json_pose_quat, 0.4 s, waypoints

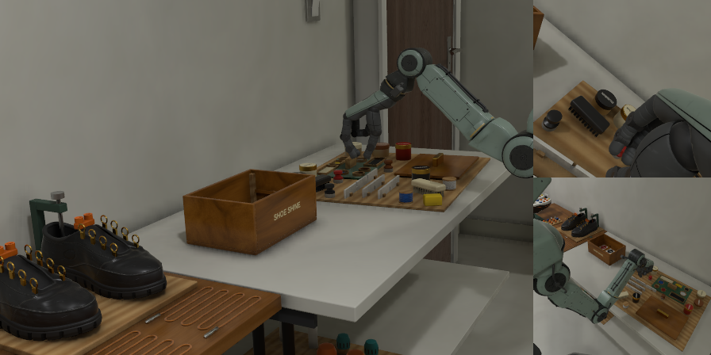R 661 -54 102, 5 0 -100, 100 -3 5, 14, tips 20 40 149, 31 73 150, 8 72 150, -13 49 80. Base. Camera 85 1625 481, 44 -87 -24, -90 -44 -5
{"arm": {"position": [0.661, -0.054, 0.102], "rotation": [0.019, 0.716, 0.698, 0.019], "gripper": 0.014, "thumb": [0.020, 0.040, 0.149], "index": [0.031, 0.073, 0.150], "middle": [0.008, 0.072, 0.150], "ring": [-0.013, 0.049, 0.080]}, "base": [0.000, 0.000, 0.000]}

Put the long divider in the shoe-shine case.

{"arm": {"position": [0.661, -0.054, 0.066], "gripper": 0.013, "thumb": [0.020, 0.040, 0.148], "index": [0.031, 0.072, 0.150], "middle": [0.008, 0.071, 0.149]}}
